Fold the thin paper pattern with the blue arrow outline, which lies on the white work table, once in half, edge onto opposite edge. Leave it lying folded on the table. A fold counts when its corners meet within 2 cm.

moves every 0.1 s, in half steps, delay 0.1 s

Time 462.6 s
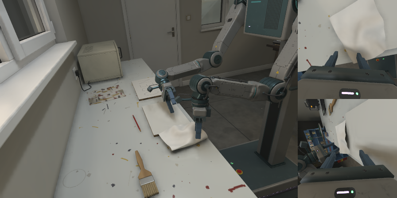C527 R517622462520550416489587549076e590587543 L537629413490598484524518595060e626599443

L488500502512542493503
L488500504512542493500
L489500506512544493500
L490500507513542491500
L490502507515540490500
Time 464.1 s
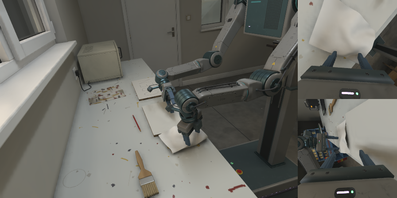C527 R517622462520550416489587549076e590587543 L532633413515597521566474570068e610583432

hold
L502500504
hold
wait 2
L502494504493502504497
L500490504485504510496
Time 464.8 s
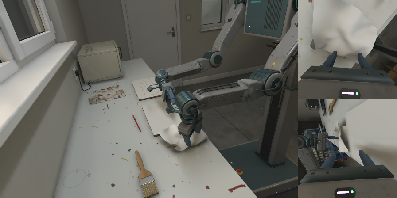C527 R517622462520550416489587549076e590587543 L533634413516596523565473571068e610582431

L500486504476502520500
L502482504470500528500
L505478504468498529500
L505480504471496527500
L502484504
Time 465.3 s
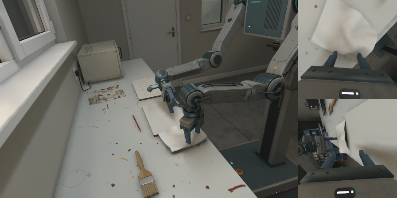C527 R517622462520550416489587549076e590587543 L533631414501600505568495573064e619592437

L501492502490498510500
hold
hold
L501496502
hold
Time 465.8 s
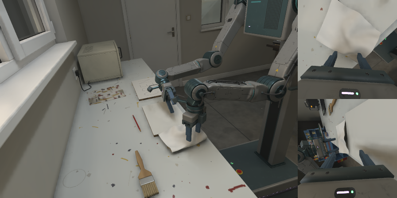C527 R517622462520550416489587549076e590587543 L533631414495600499567504574064e621594438

L504496503500498500493
L506494503497492504500
L509494504492484507484
L515494506488474511500
L518494508484466513478
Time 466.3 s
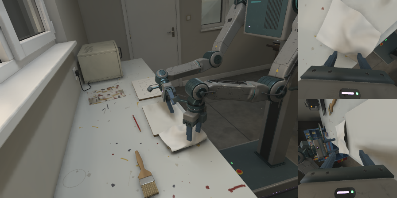C527 R517622462520550416489587549076e590587543 L533630414494600497565506576064e622595439

L518492508484460513500
L516494509485456510496
L515494508486456508500
L513496507487454505497
R501498502 L512496505488454504500
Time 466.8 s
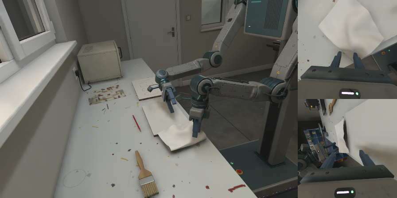C527 R517622462520550416489587549076e590587543 L536629415488598485541519589038e627600445

L512496505490452503500
L514496504492452502500
L512496505492452502496
L512496505494452501500
L510496506496452500500
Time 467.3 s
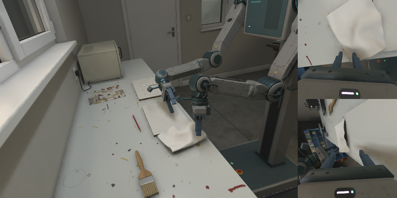C527 R517622462520550416489587549076e590587543 L538629416492597475510526596031e627600450

L510496506496452500500
L510498506498452501497
L510498506498452501500
L510498506501452502500
L510498506503456501500
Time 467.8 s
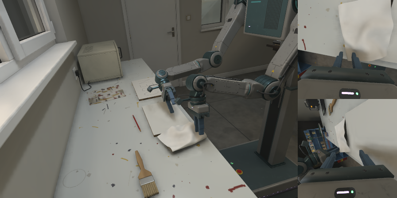C527 R517622462520550416489587549076e590587543 L540629417502596472474528593028e624599452

L507496505504462503500
L506498503503474501500
hold
L504498503
hold
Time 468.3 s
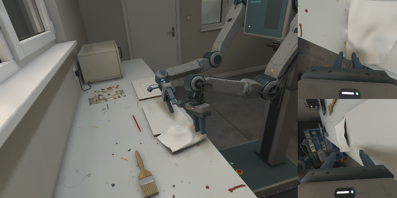C527 R517622462520550416489587549076e590587543 L541629417507596474455526586028e623598452

hold
L502496499501510502486
L502498495501520502500
L503498494504530503500
L503500494505538502500
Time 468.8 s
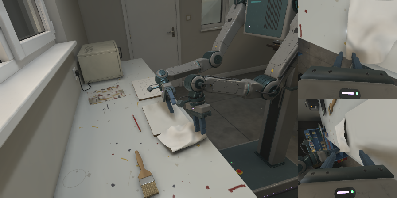C527 R517622462520550416489587549076e590587543 L541629417505597475459525587020e624599451

L502500495506542503500
L500500496508546502500
L501500497510546501500
L501498497512546501500
L500500500512546501500
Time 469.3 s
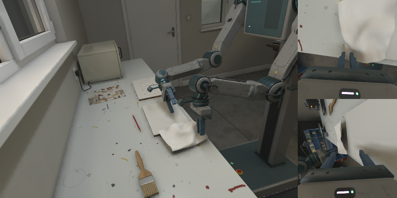C527 R517622462520550416489587549076e590587543 L541630415497598480488520597014e628600447

L502500499513544500500
L500500500515544499500
L500498500517542498500
L500498500516540496500
L503500501514534497500
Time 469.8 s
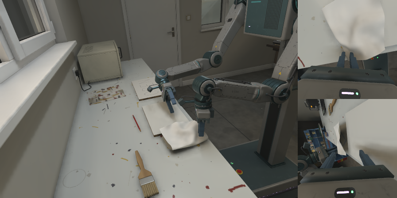C527 R517622462520550416489587549076e590587543 L541630415493599491519510598014e629600441

L503498501510522497500
L503498501506512499500
hold
hold
hold
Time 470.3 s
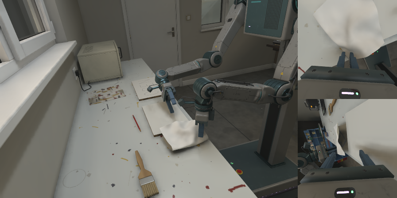C527 R517622462520550416489587549076e590587543 L541631415494600498531504595014e629599439

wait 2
L501498502
L503502501
L503506501
L504508500
L504508500
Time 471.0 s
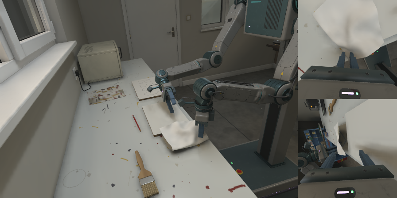C527 R517622462520550416489587549076e590587543 L541632415494600498531504595014e629599439

L505508497
L505508497
L505510497
L505510497
L506508494
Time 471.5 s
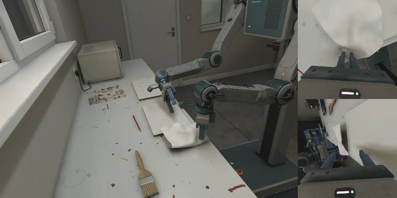C527 R517622462520550416489587549076e590587543 L542634414494600498531504595014e630599438

L506506494
L506504494
hold
hold
hold
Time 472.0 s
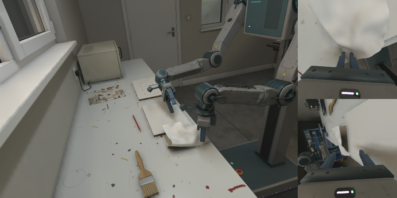C527 R517622462520550416489587549076e590587543 L542636413494600498531504595014e631600438

hold
L503500501499500498500
L503502501
L504504498502500499500
L504506498502498499500
L505506497502498499500
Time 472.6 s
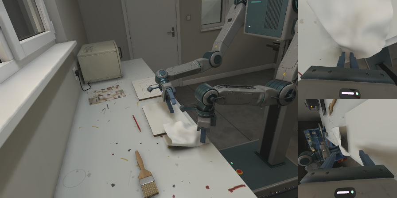C527 R517622462520550416489587549076e590587543 L543637412495600498531503595014e631600437

L504508498501500497500
L504508498503500496500
L504508498
L504508500503500496500
L504506500
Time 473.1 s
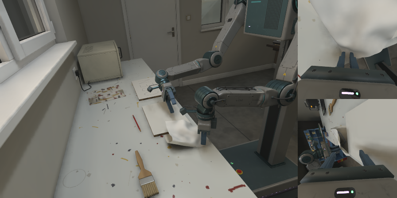C527 R517622462520550416489587549076e590587543 L543639411497600500531501595014e631599436

L503504501503500496500
L503504501
L501502502504500498500
hold
hold
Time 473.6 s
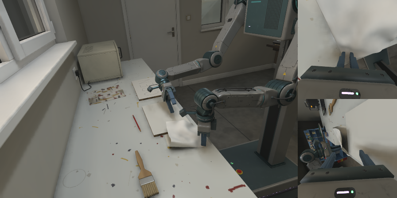C527 R517622462520550416489587549076e590587543 L543640411499600502531499595014e630599436

L503500501
hold
hold
hold
hold
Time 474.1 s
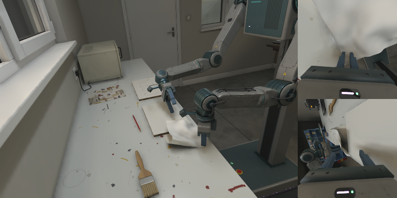C527 R517622462520550416489587549076e590587543 L543640411499600502531498595014e630598436

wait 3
L501496502498500501500
L501490502496500502500
L501484502
L503478501496498502500
L504470500
L504464498499494503500
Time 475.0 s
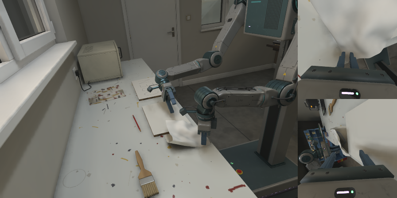C527 R517622462520550416489587549076e590587543 L543638411498600501530500595014e630599436

L506460494499490503500
L509460491499486503500
L510462485499480503500
L511464483501476502500
L512466480502470504500
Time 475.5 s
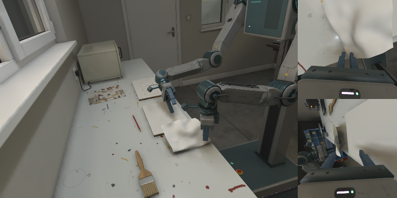C527 R517622462520550416489587549076e590587543 L545630409496600500520501598014e631598433

L511466478502466504500
L513466477499462503500
L513468477499462503500
L511472478499464503500
L510476481499468503500
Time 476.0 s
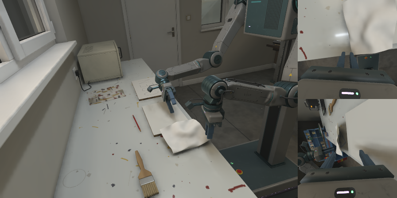C527 R517622462520550416489587549076e590587543 L546625404494600499498501600014e633597429

L508482486
hold
L502494499500496500500
L501496502
hold
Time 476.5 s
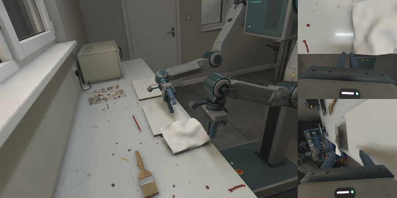C527 R517622462520550416489587549076e590587543 L547623402493600498486501599014e634597426

hold
hold
hold
L514496504500496509508
L525496505498492517518
L537496510496490530500
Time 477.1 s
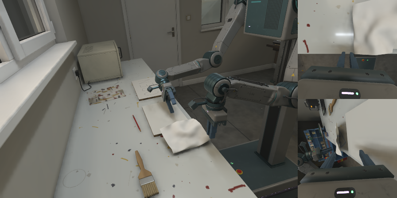C527 R517622462520550416489587549076e590587543 L548622402491600498485500599014e637598426

L542496514493490538527
L541498521493492545500
L537500526492494548521
L531506531490494549500
L526510536490496549510
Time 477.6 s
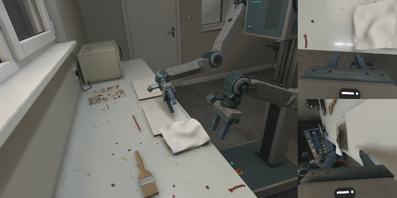C527 R517622462520550416489587549076e590587543 L555623405465593492479500598049e660605425

L521512539490498549500
L518514538490498549510
L514516538490498549500
L512518535488498550510
L507520535488500550500
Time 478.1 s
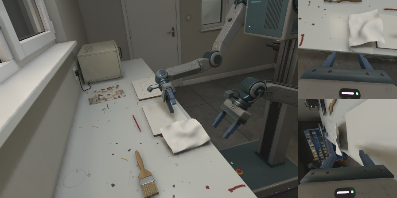C527 R517622462520550416489587549076e590586543 L559626412436576485477500597078e682609433

L505522534488500550509
L504522532489500547500
L503522530489500542505
L501520527490500537500
L500518521493500529500
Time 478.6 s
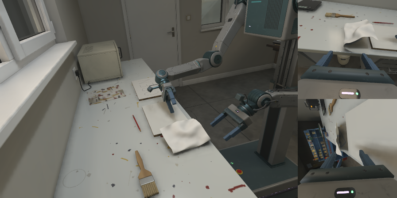C527 R517622462520550416489587549076e590586543 L559631417417553481477500597093e694611443

L501512515495500521500
hold
hold
hold
hold
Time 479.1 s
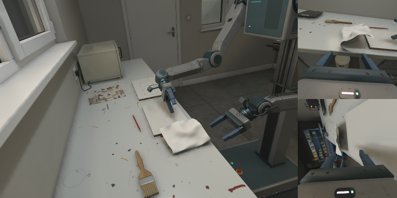C527 R517622462520550416489587549076e590586543 L559633420411540479477500597093e697611449

hold
L501486497503510489495
L499476494504522478486
L496464488503536464500
L495458487503548455479
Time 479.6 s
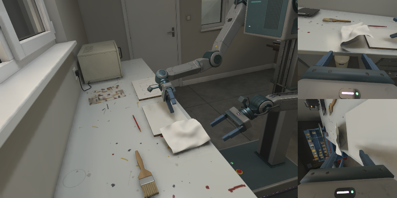C527 R517622462520550416489587549076e590586543 L559631419414549488486500599079e696610441

L491458484501558452500
L491462484498562451494
L489470483494564451500
L488476482490566453494
L485482481488568457500
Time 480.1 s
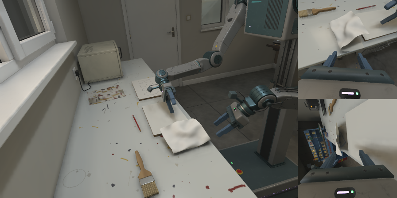C527 R517622462520550416489586549076e590586543 L557626415433573515522501598060e684605421

L482486480487568459495
L479490477485568460500
L477490478483570464496
L472492481481570465500
L469492485480570468500
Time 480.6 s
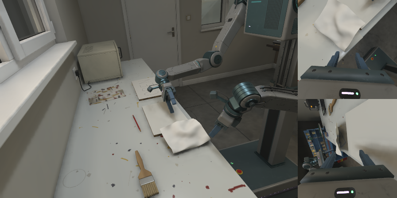C527 R517622462520550416489587549076e590587543 L552624410468590530564498577051e658600415

L465498490480570468500
L462502493480568468496
L460510497481564469500
L462514500485556472500
L467516502488544474500
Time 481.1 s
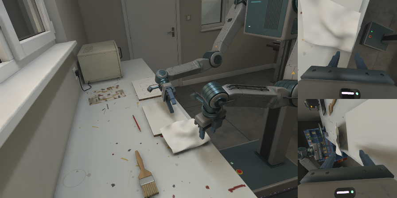C527 R517622462520550416489587549076e590587543 L545626408502597525591488540047e630593422

L475514504491532480500
L484508504493520488500
hold
hold
hold
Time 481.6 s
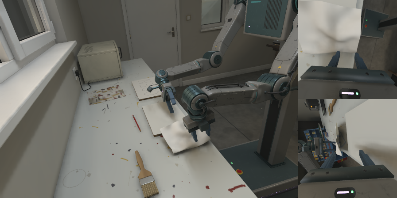C527 R517622462520550416489587549076e590587543 L540628408517597519595479524047e616586428

L501496502500500500500
hold
hold
L500504504501494497500
L498510505502490495500
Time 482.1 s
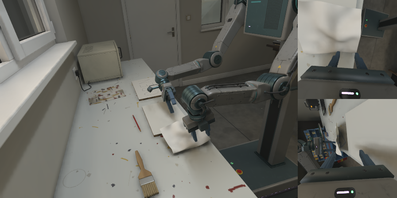C527 R517622462520550416489587549076e590587543 L540628408517597519594478524047e615586428

L498516505502492492500
L499516503501498490500
L502518499501504490500
L502516495502508492500
L502514492502512495500
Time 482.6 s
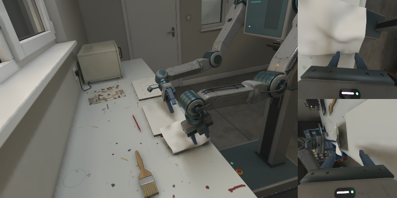C527 R517622462520550416489587549076e590587543 L540632408523595521593472526047e613584428

L505512488501516497500
L505512488500516500500
L505512488499514503500
L505512493
hold
